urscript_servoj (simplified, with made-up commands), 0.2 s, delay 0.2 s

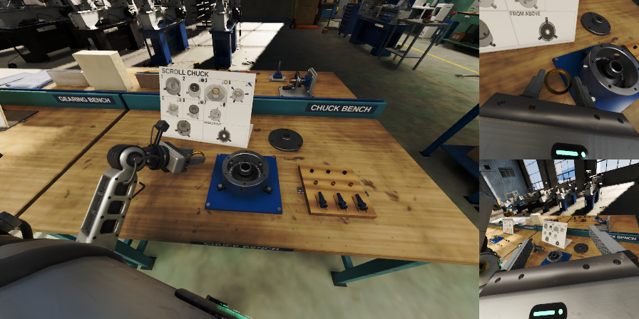R joints 36 63 52 124 -60 88 11, 259 -302 553, 69 73 -7, 73 -69 1, 110. L joints -11 19 20 127 -135 71 -22, 429 291 104, 75 -28 -59, -35 -94 0, 53. Torso joints 481. Base. Head 19 47. Camera 115 26 493, 65 22 -73, 32 -95 0
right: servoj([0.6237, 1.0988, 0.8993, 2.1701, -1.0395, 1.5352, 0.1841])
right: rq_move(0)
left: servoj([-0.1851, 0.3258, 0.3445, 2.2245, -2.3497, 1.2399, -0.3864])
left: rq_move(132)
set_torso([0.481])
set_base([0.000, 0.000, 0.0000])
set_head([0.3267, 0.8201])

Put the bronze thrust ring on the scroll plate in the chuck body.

right: servoj([0.6235, 1.0980, 0.8998, 2.1701, -1.0394, 1.5357, 0.1839])
left: servoj([-0.0392, 0.3097, 0.1016, 2.2288, -2.3819, 1.3186, -0.3827])
left: rq_move(155)
set_base([0.000, 0.000, -0.0003])
set_head([0.3264, 0.8180])
